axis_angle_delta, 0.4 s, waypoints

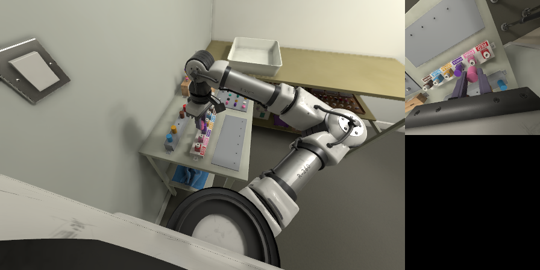R 591 124 143, 0 0 -100, -96 29 0, 23. Camera 242 20 543, 59 16 -79, 27 -96 0

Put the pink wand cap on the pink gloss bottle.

position: 0.0 0.0 -0.8; gripper: 1.9
